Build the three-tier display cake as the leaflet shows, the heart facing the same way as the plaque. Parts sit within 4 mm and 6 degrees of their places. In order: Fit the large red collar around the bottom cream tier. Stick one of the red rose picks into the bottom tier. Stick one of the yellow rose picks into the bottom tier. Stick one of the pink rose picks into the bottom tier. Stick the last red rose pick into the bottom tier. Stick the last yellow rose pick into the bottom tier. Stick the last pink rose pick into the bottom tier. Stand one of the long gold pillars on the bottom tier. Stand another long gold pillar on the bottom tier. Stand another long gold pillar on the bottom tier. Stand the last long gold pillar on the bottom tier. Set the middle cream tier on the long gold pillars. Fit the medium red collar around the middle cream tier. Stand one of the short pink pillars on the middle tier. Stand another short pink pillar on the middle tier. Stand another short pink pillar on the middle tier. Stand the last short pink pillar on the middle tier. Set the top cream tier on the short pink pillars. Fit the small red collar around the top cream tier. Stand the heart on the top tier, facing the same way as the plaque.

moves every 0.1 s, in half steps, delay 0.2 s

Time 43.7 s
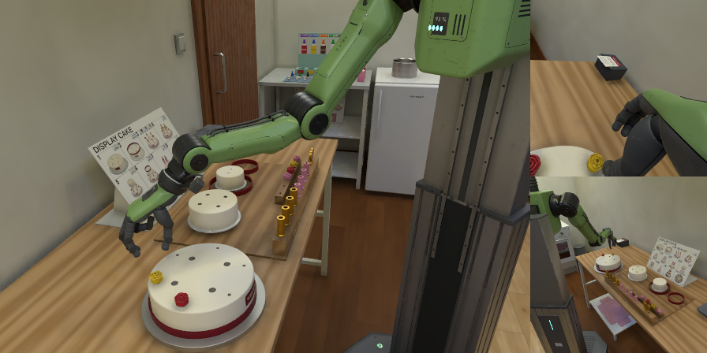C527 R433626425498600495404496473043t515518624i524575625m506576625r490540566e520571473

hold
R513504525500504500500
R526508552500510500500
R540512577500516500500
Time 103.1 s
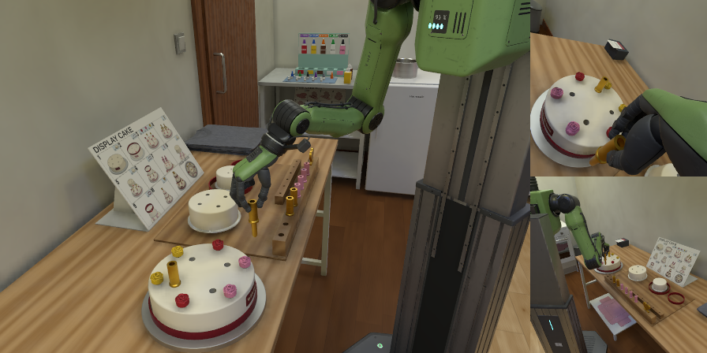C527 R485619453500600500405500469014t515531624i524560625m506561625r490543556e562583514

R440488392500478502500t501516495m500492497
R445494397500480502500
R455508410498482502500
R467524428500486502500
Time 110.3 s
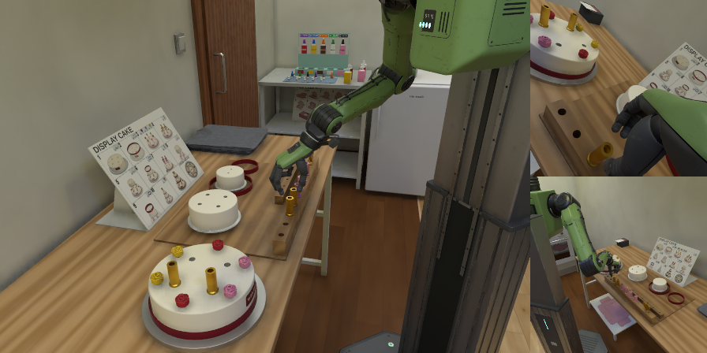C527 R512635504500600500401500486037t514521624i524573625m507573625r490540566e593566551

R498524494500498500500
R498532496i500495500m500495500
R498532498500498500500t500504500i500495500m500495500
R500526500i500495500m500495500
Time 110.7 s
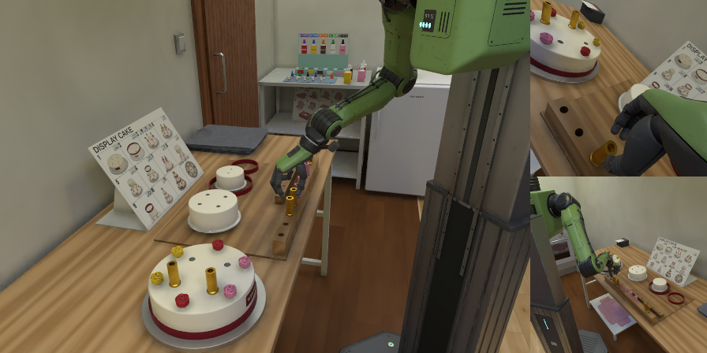C527 R511638503500600500401500485029t515525624i524569625m507568625r490540566e593567548

R500520500t500503500i500495500m500495500
Rt500504500i500495500m500495500
R500504498t500504500i500495500m500495500
Rt500499500i500494500m500495500
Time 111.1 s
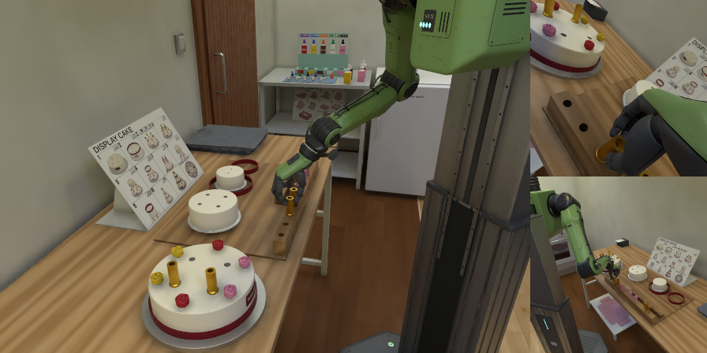C527 R511644503500600500401500484019t515528624i524563626m507563625r490540566e594570545

R500500500t500503499i499498499m499499499
Rt501511497i499496498m499497498r500500498
Rt502519495i498495498m499495497r500500497
Rt502518495i499493498m500493497
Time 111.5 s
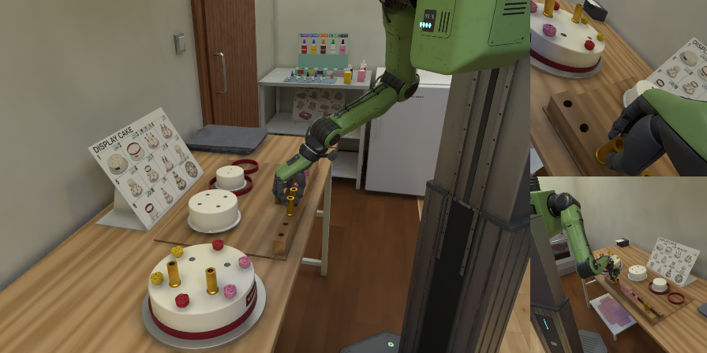C527 R511644503500600500401500484017t515528624i524559626m506560625r490540566e594570545

Ri498491497m500492497r500500497
Ri498490497r500500497
hold
Rr500500497
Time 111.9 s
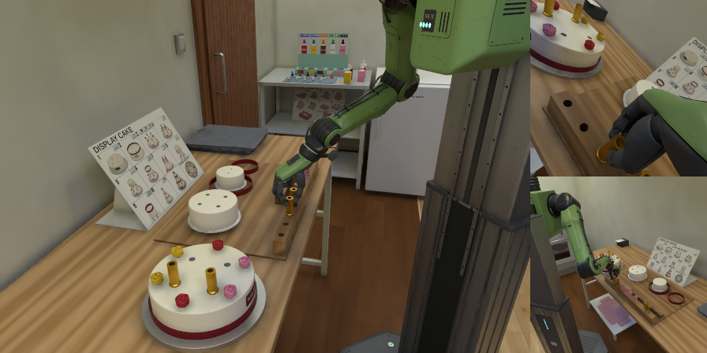C527 R511644503500600500401500484014t515531624i524560626m506560625r490540562e594570545

hold
hold
R500482500r500501498
R500460500500502500500
R498444498
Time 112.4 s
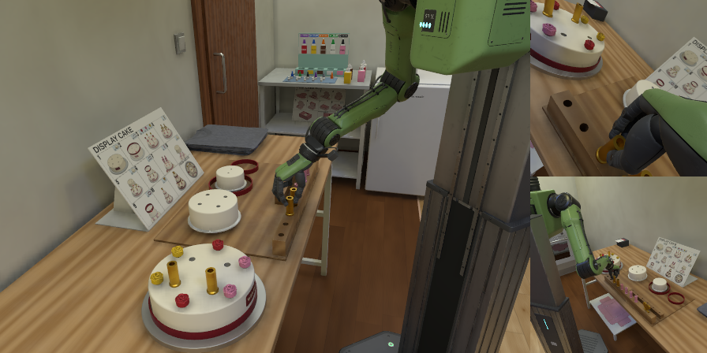C527 R511644503500600500401500484014t515531624i524560626m506560625r490540559e594570545

R494436492500504500500r500501498
R473430471500508500500
R449428447500512502500
R426446428
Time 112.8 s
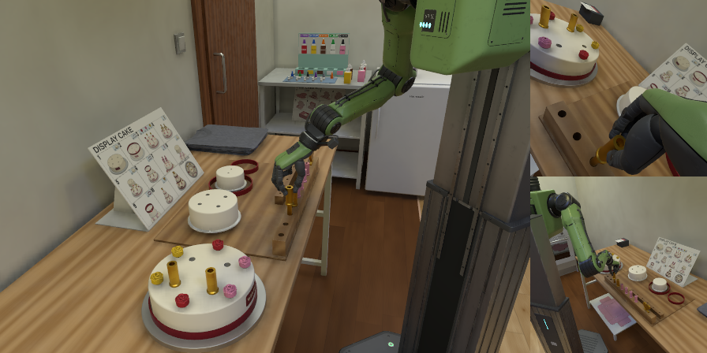C527 R511633503500600500401500486014t515531624i524560626m506560625r490542557e592567550

R412468420
R406480416500498498500
R406484416500492498500
R408484416500488500500
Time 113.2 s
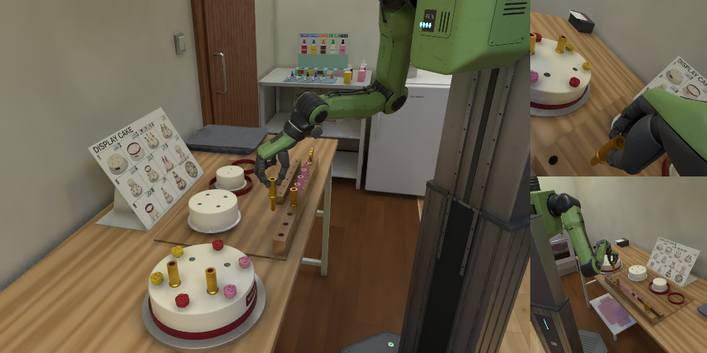C527 R496622489499600500400499492014t515531624i524560626m506560625r490542556e582579534

R408484414500484500500
R408484414500482500500
R410484412500482502500
R412486412498482502500
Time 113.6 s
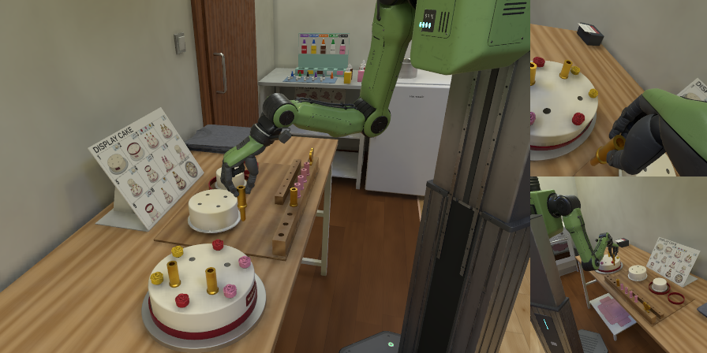C527 R476619471500600500401500484014t515531624i524560626m506560625r490542556e563586510

R416492416500482500500
R430508426500484500500
R447526441498488502500
R469538465498494502500
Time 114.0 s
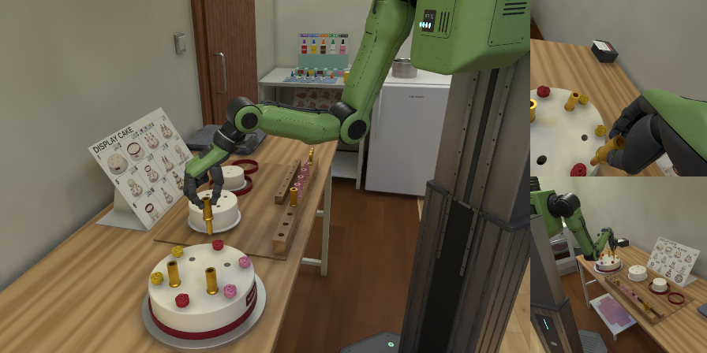C527 R457616453501600500404501471014t515531624i524560626m506560625r490542556e545582492

R488540486
R498528498
R502510500500500500500
hold
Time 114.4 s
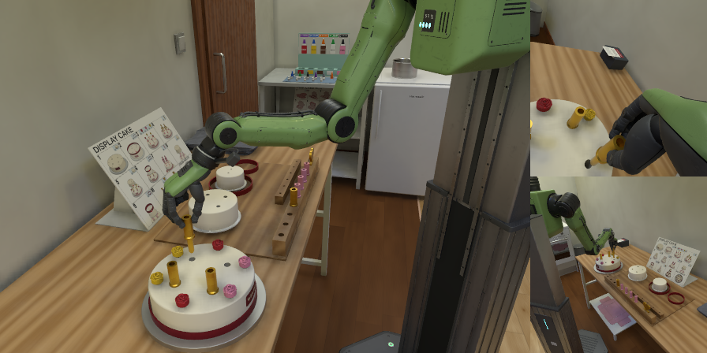C527 R449623444500600500406500465014t515531624i524560626m506560625r490542556e538578485

R500500500
R500502500500500502500
R500508502
R500514500498502502500
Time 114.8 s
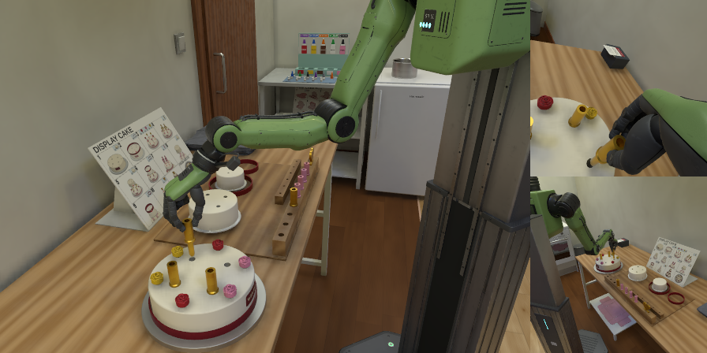C527 R449624444500600500406500465014t515531624i524560626m506560625r490542556e538578484

R500518500
R502522500498502502500
R502524500498502500500
R500526500
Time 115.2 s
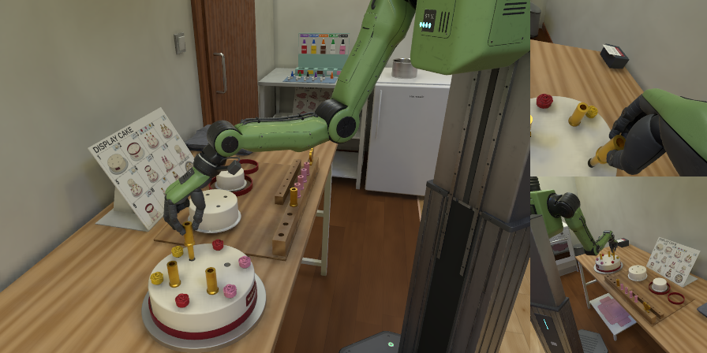C527 R449627444499600499406499466014t515531624i524560626m506560625r490542556e539579485

R498524500
R500526500t501516495r500501500
R500524500
R500520500
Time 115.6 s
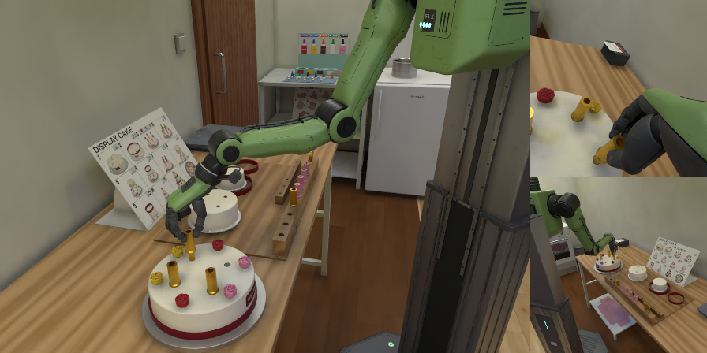C527 R449632444499600498406499466014t515531624i524560626m506560625r490542556e539579485

R500516500
R500514500
R500508500
hold
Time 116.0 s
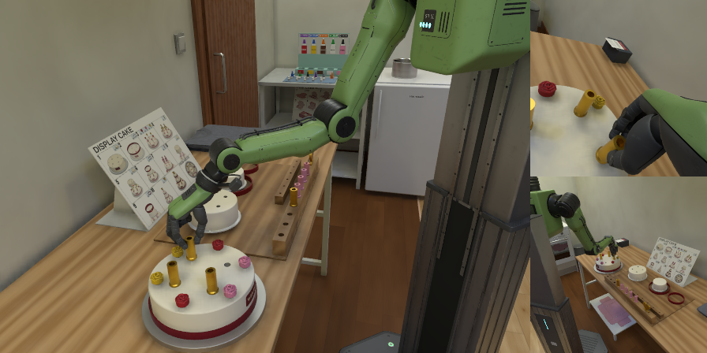C527 R449637444499600498406499466014t514531624i524560626m506560625r490543556e538579485

R502502500
hold
Rt501512497i499493498m500494498
Rt500504499i500498499m500498499
R500500500t500499500i500501500m500501500
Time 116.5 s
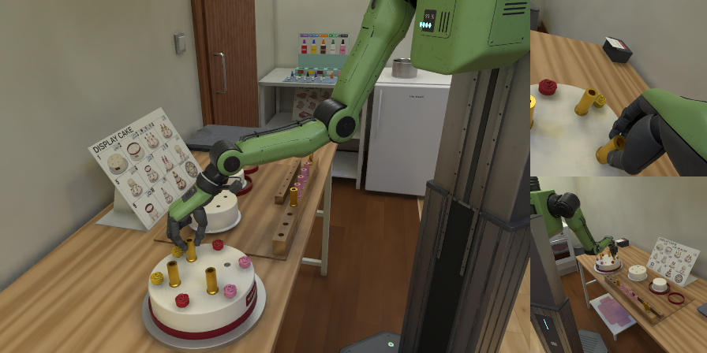C527 R449638444499600498406498466014t514531624i524560626m506560625r490543556e538578484

Rt500498500i500502500m500502500
R500498500t500497500i499503500m500503500
R500496500t500496500i499504500m500504500
Rt501491500i500511500m500511500r500498504
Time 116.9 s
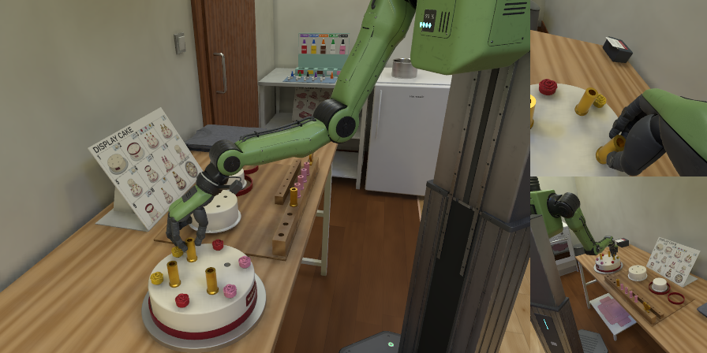C527 R450638444499600498406499466018t514529624i524562626m506562625r490543556e538578484

R500496500t501493500r500499505
R500492500t501496500r500499505
R500474500m500502500r500499506
R504454504r500499505
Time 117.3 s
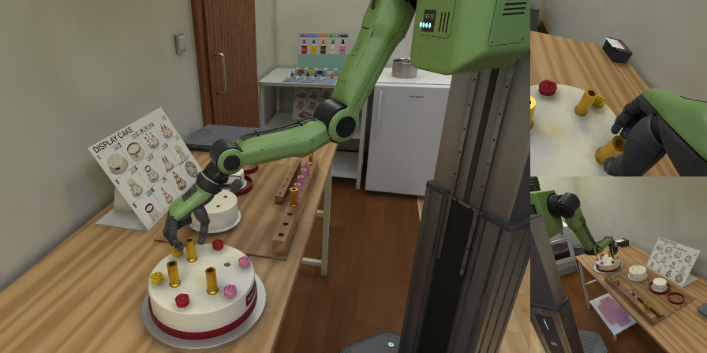C527 R450637444499600498406498466036t515521624i524572626m506572625r490542560e538579485

R521440524500504500500r500499504
R539440549502508500500
R562460575504510500500
R578484588506510502500
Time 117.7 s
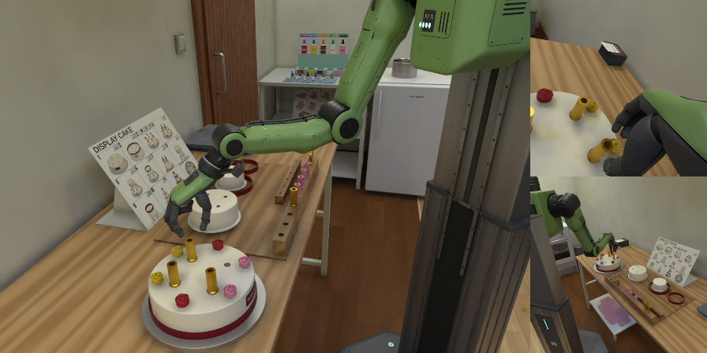C527 R452627447499600498405498468037t515521624i524573626m506573625r490540565e541580487

R586500594506510502500
R586506594506510500500
R584506592508508500500
R584506592510506500500
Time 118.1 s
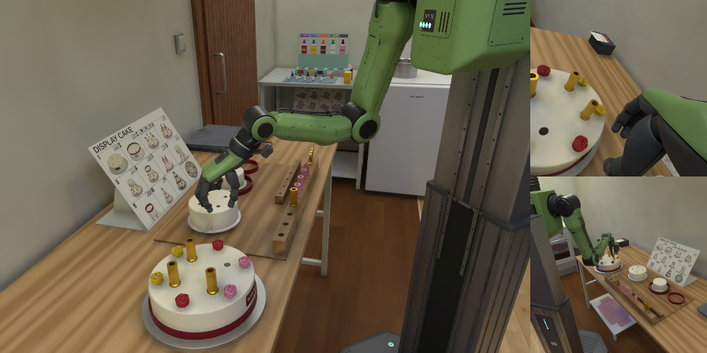C527 R469623466497600502403498475037t515521624i524573626m506573625r490540566e556585502

R586506592510504502500
R586506592510502502500
R588506592510496502500
R588508590510490502500
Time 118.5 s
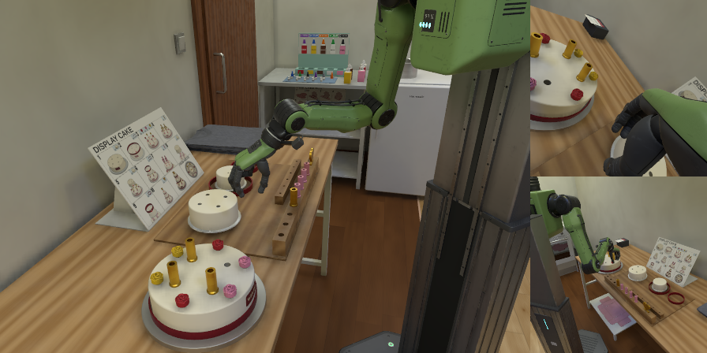C527 R487625486496600509402498479037t515521624i524573626m506573625r490540566e573583523

R588510586508480502500
R584514582508472500500
R570528570506472498500
R549544555504476496500
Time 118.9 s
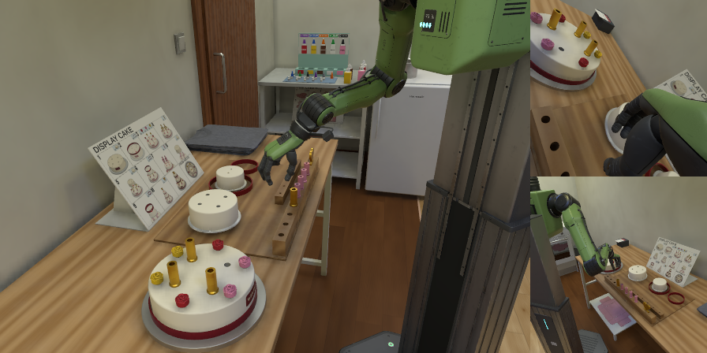C527 R506626505493599515405498469037t515521624i524573626m506573625r490540566e586568550

R531548537502486498500
R516542520500492500500
R508524508
hold
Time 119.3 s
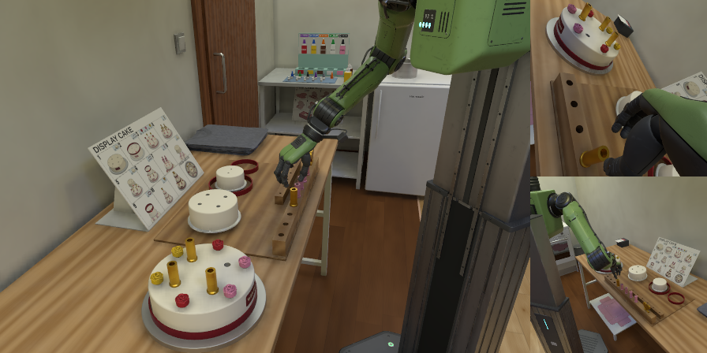C527 R515635516492598516411500455037t515521624i524573626m506573625r490540566e589554563

hold
R500500500
R500504500500502500500t500504500i500494500m500495500
R498518498500506500500t500505500i500493500
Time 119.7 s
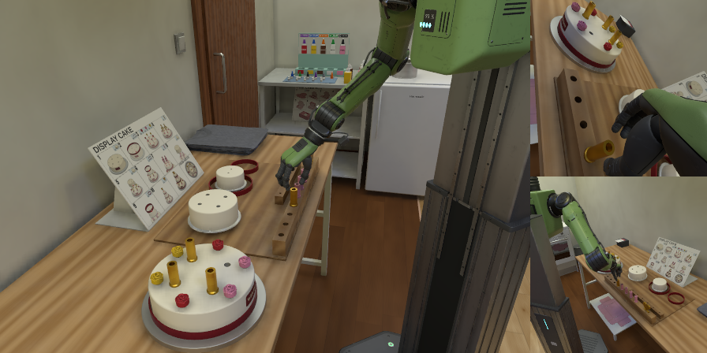C527 R515637517492598516411500454037t515521624i524573626m506573625r490540566e590554563

R496530498500508500500i500493500m500495500
R496532498500506500500t500504500i500493500m500495500
R498528498t500504500i500493500m500495500
R498516498500502500500t500504500i500493500m500495500
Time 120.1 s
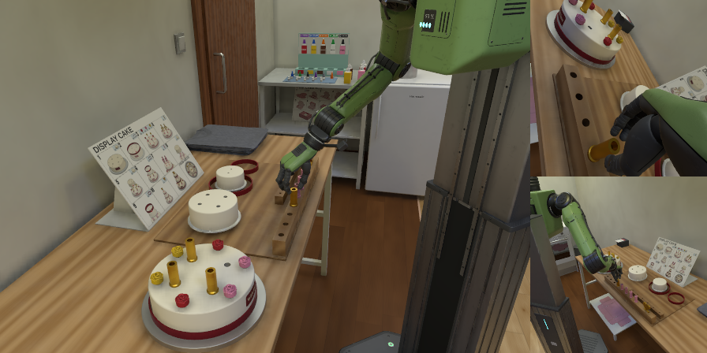C527 R515641517493598516409500458026t515525624i524566626m506568625r490540566e592558559

R500506500t500504500i500493499m500494500
Rt500499500i500498499m500495500
Rm500494500
Rm500494500
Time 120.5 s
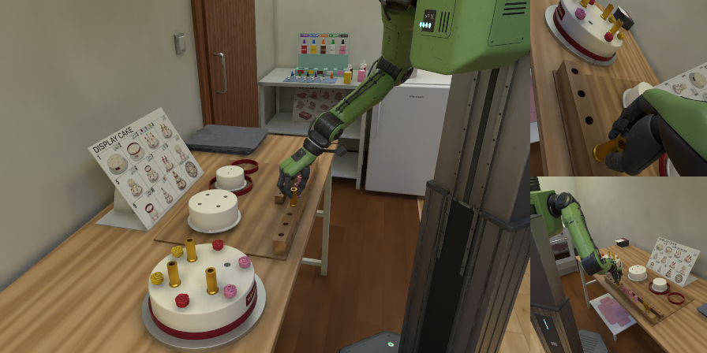C527 R515644516493598516409500459017t515528625i524559626m506561626r490540566e593561556

Rt501507499i499497500m500499499
Rt501515496i499494498m500497497r500500498
Rt501521494i498491497m499495496r500500497
Rt501516496
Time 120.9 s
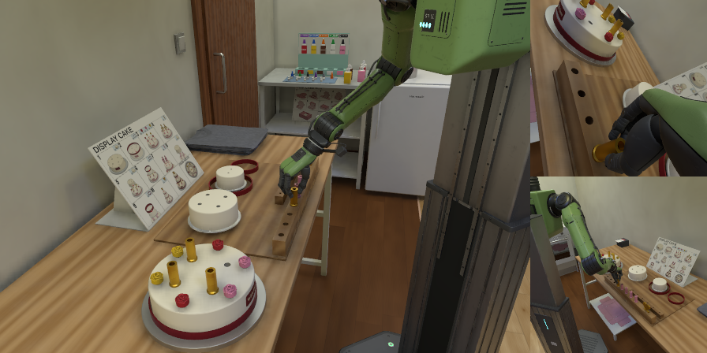C527 R515644516493598516409500459016t515527625i524558626m506558626r490540566e593561556

Rt501512497i499493497r500500497
Rt501511497r500500497
Ri499493498m500494498
Rr500500497
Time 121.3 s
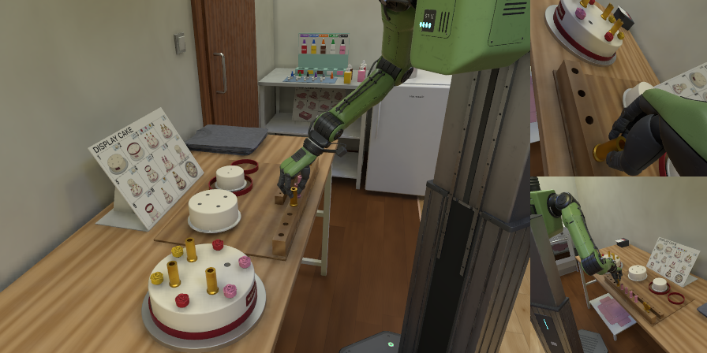C527 R515644516493599516409500459014t515529624i524558625m506559625r490540562e593561556

R500496500
R500480500500498500500
R500462500500496500500r500501498
R500446498
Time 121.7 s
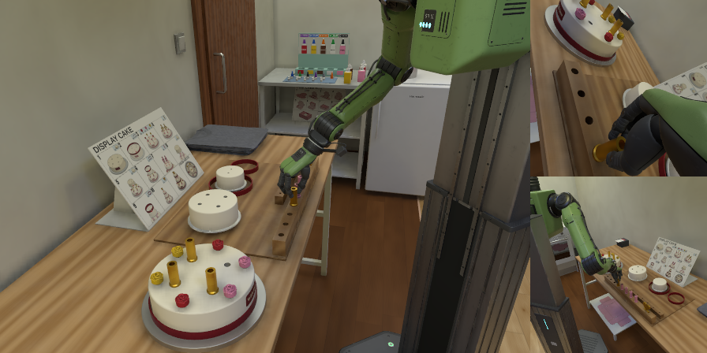C527 R515643516493599516409500459014t515529624i524558626m506559626r490540559e593561556

R496436490
R483432470500506500500r500501499
R469436451500514502500
R452452437500518504500
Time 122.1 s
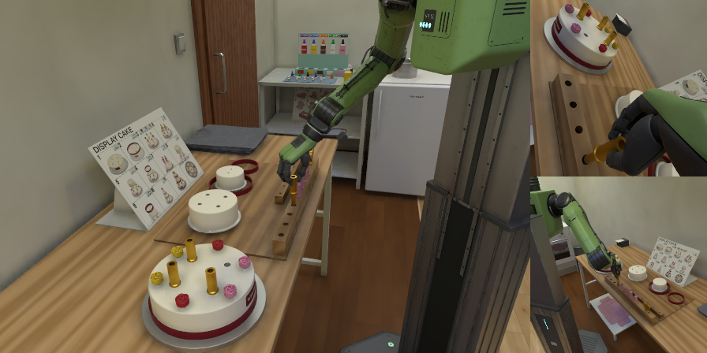C527 R514632515493599516409501457014t515529624i524558626m506559626r490541557e589554564

R440468429500518502500
R436482425500514500500
R432486426
R432490428500498500500
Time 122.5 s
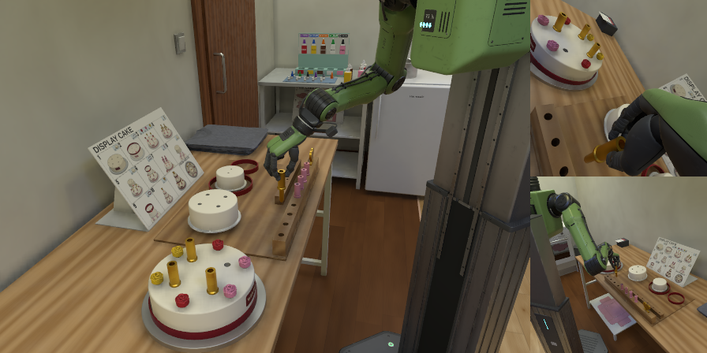C527 R503622502493598517405499470014t515529624i524558626m506559626r490542556e587566552

R434490428498494498500
R436490425498490498500
R438490423500486500500
R438490423500484500500
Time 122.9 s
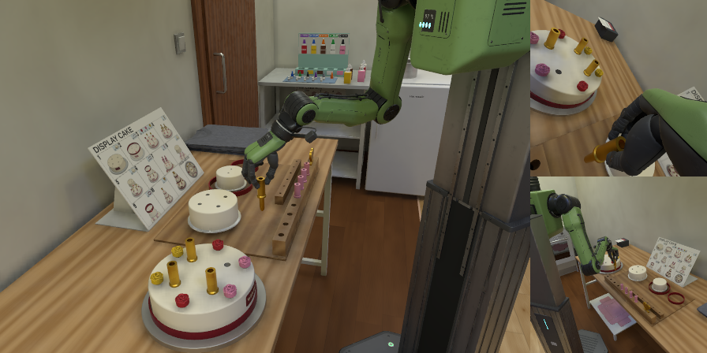C527 R489620486494599516405500468014t515529624i524558626m506559626r490542556e578581529

R442490423500484500500
R446490427500484500500
R452492435500484500500
R463492449500488500500i498492497r500501499
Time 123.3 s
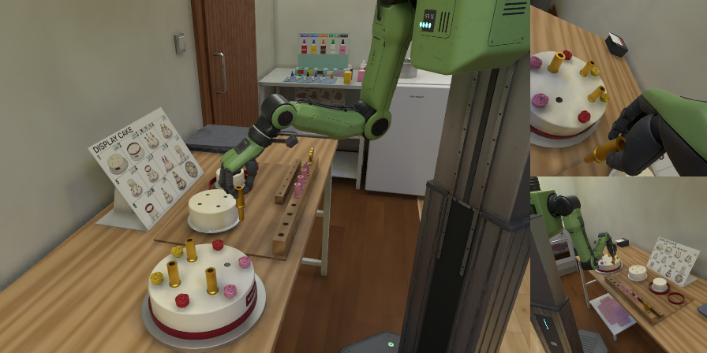C527 R476618470493599516410500457014t515529624i524558626m506559626r490542556e565586509

R473494461500492500500
R487496478
R498498492500498502500
hold
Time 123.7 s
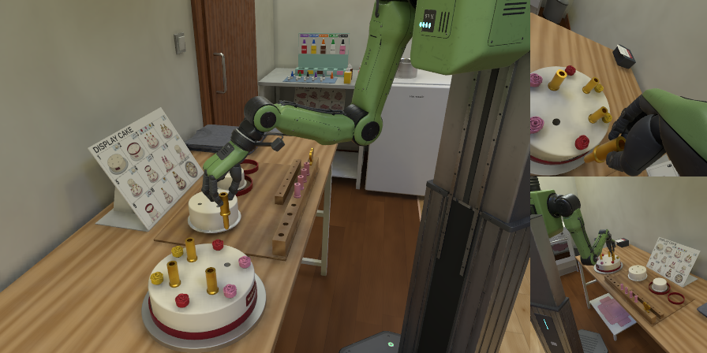C527 R469617459492599515413501450014t515529624i524558625m506559626r490543555e556586498

hold
R500500500 B500500501
B500500511
B500500528
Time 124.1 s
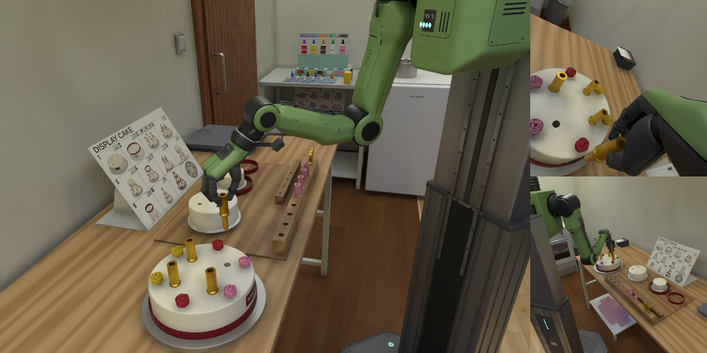C527 R469617459491599515414500449014t515529624i524558625m506559625r490543555e556586497

R500500498500500500500 B500500544
R500500496 B499500551
B499500544
B499500527
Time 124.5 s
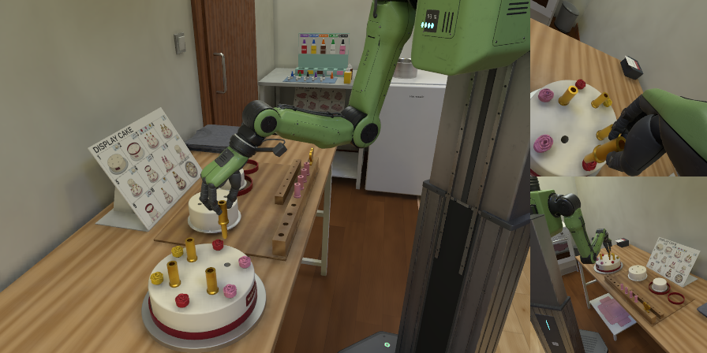C527 R469617447490599514418500442014t515529624i524558625m506559625r490543555e554586493

hold
R499500504
hold
hold
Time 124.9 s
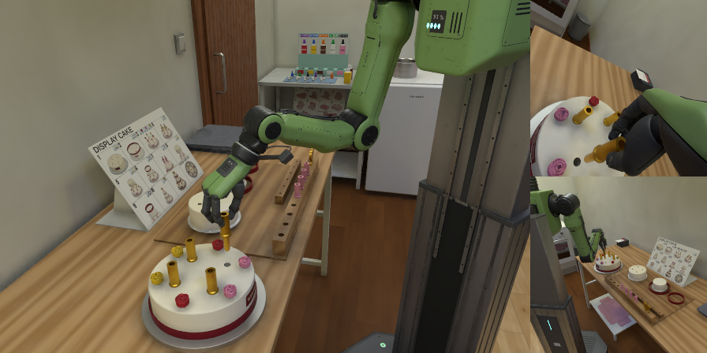C527 R472617438489598513423500437014t515529624i524558625m506559625r490543555e552586488

R500500498
hold
hold
R500518500498500500500
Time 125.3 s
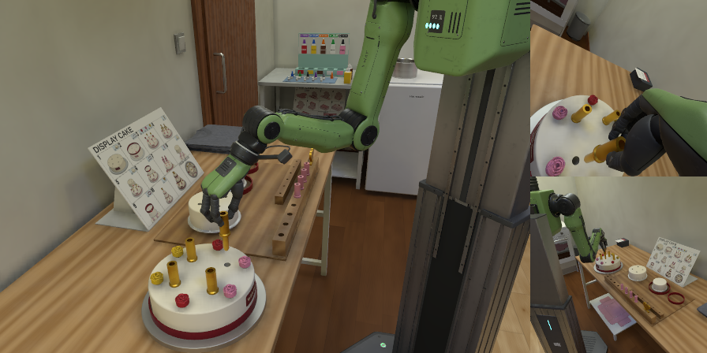C527 R471617438489598514422500437014t515529624i524558625m506559625r490543555e552586489

R500536498
R502542496498500500500
R502532496498500502500
R502518498
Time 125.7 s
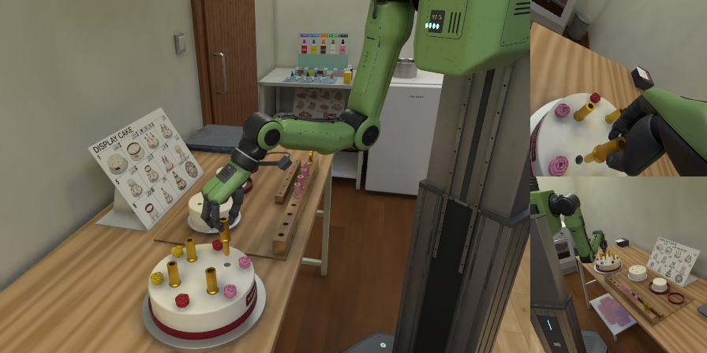C527 R471622438489599513422500437014t515529624i524558625m506559625r490543555e553586489

hold
hold
R498506498
R498514498
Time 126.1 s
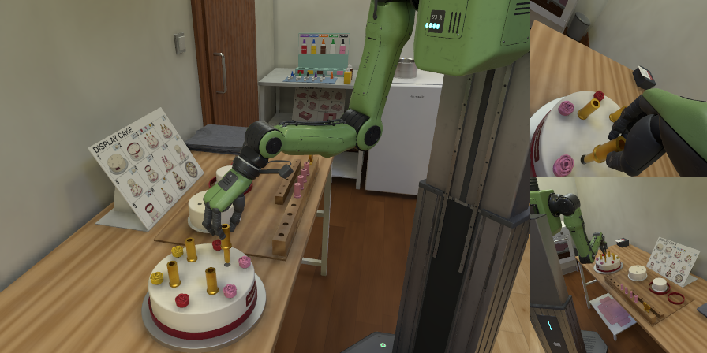C527 R471625438489599512422499437014t515529624i524558625m506559625r490543555e554586489

R500518498
R500520500500500502500
R500522500
R502524500
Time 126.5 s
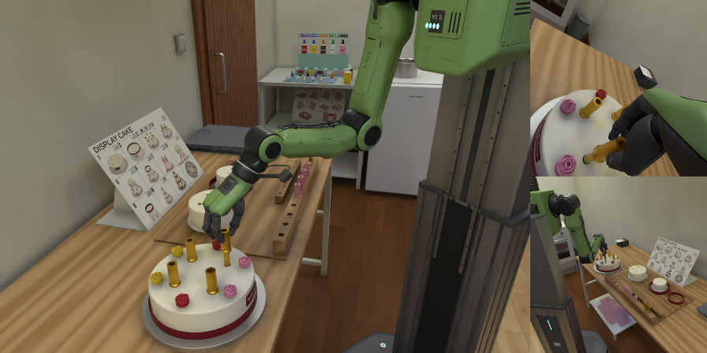C527 R471628437489599512422498437014t515529624i524558625m506559625r490543555e554586489

R502526500500498500500
R500526500
R500522498
R500518498
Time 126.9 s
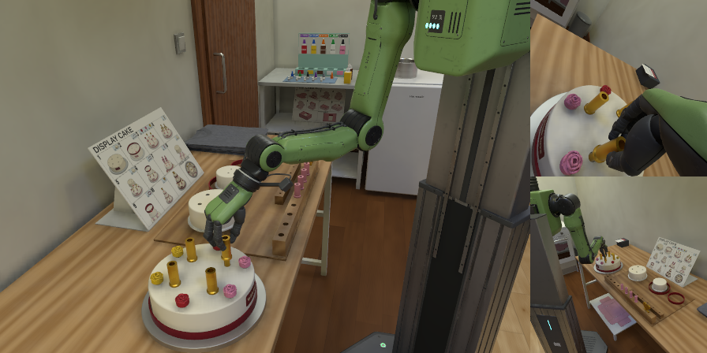C527 R471634438488599512423498436014t515529624i524558625m506559625r490543555e555586489

R500516500
R500514500
hold
hold
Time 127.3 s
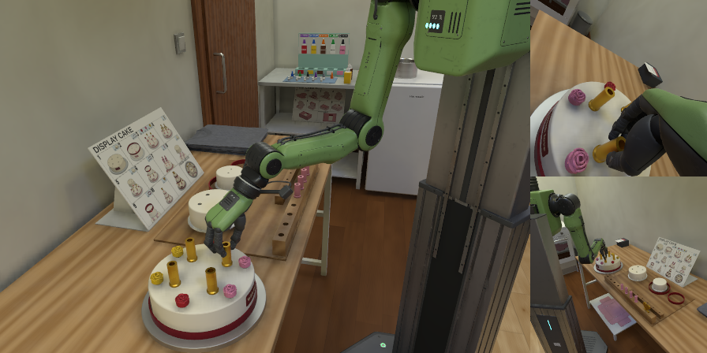C527 R471638437488599511423498436014t515529624i524558625m506559625r490543555e555586489

hold
Rt501509498i499494498m500496498
R500498500t500503499i500498499m500499499
Rt500499500i500501500m500501500
R500498500t500498500i500502500m500502500
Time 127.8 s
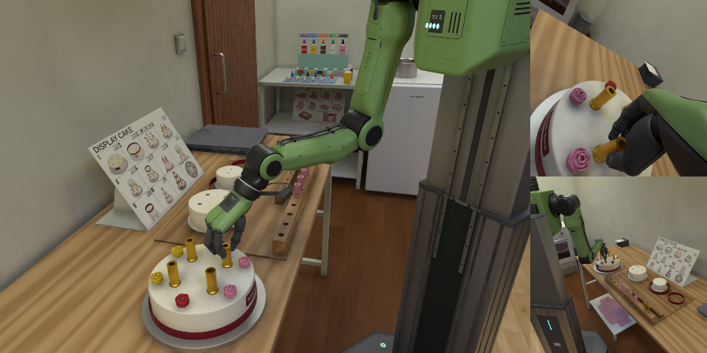C527 R471638437488599511423498436014t515529624i524558625m506559625r490543555e555586489

R500496500t500497500i500503500m500503500
Rt500496500i500504500m500504500
R500498500t500489500i500515500m500514500r500498504
R500494500t501482500i500522500m500521500r500499505
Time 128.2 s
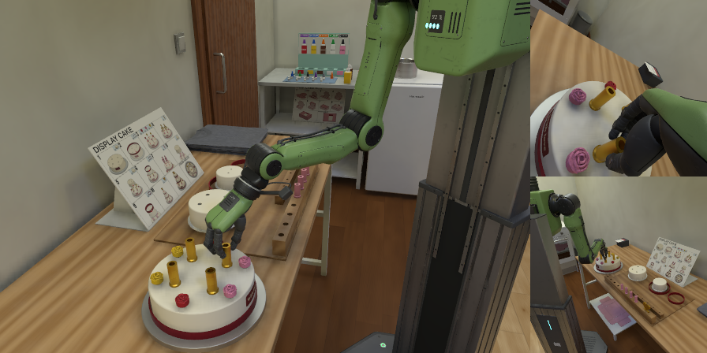C527 R471638437488599511423498436019t514526624i524560625m506561625r490543555e555586489

R500474500t501481500i500523500m500522500r500500506
R498452502500502500500t501489500r500499506
R487430506502504496500t500496500
R476420511509506491500r500498504
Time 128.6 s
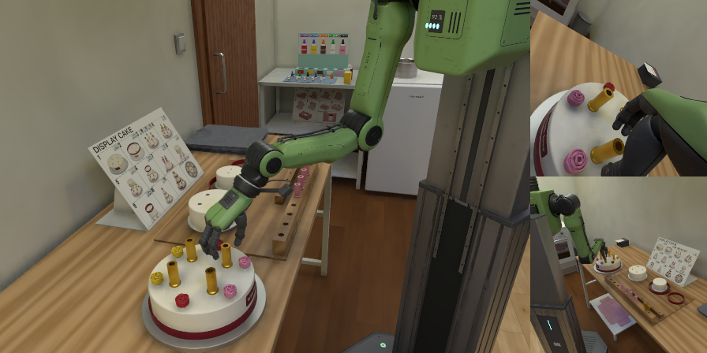C527 R471635437488599511423498436057t515510625i524581626m506581626r490542560e555586489

R470436516523500481500
R471466520536490470500
R485496522543476467500
R501516526541464467500
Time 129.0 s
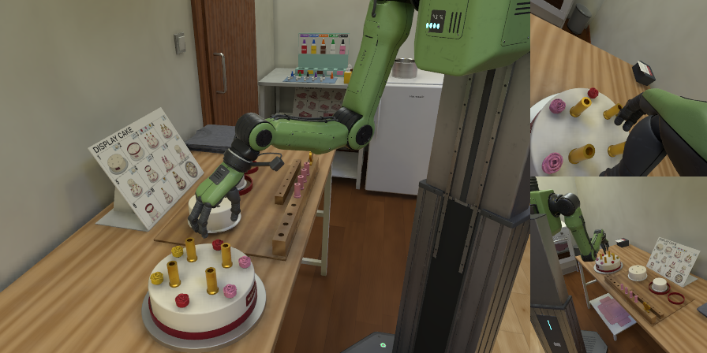C527 R467621440495598519422508438067t515505625i524588625m506587626r490540566e547584487

R511526536538456471500
R510528548534454474500
R504528561531452476500
R496528574531450476500
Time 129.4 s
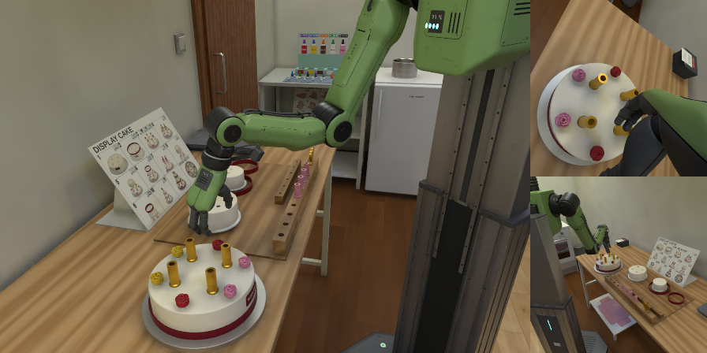C527 R467622447509587548444544430067t515506625i524588625m506587626r490540566e534579480

R491528586529450480500
R486528593526454483500
R486530595522458487500
R486532595519460490500
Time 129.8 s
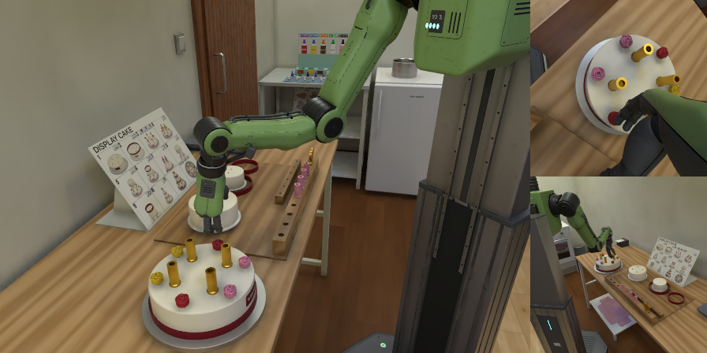C527 R466628463501573569480567429067t515506625i524588625m506587626r490540566e530577483

R488540593517458492500
R493546588515458496500
R503556573510458497500
R511560556506458499500
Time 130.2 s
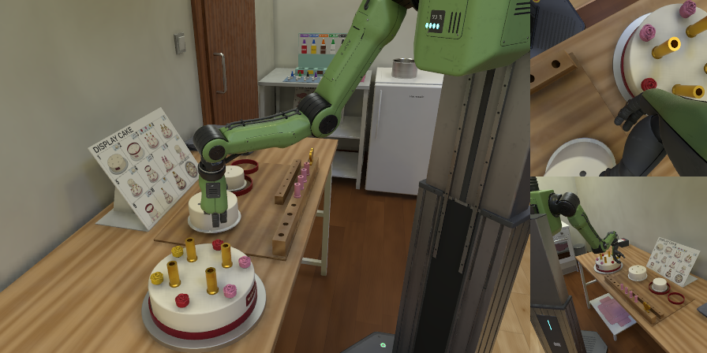C527 R462634483484562577507578438067t515506625i524588625m506587626r490540566e529577492

R515556536504462501500
R518544518502470502500
R511524506500484500500
hold
